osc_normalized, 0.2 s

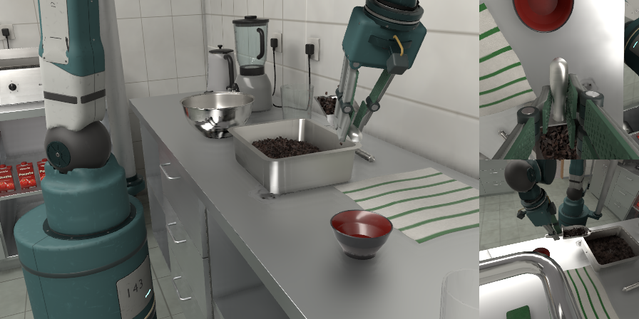R 595 114 225, -30 23 -93, -87 -46 17, 19. Camera 735 -715 460, -38 86 -34, 92 40 -4

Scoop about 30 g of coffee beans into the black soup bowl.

[0.122, -0.215, -0.116, -0.054, -0.031, 0.012, 1.00]
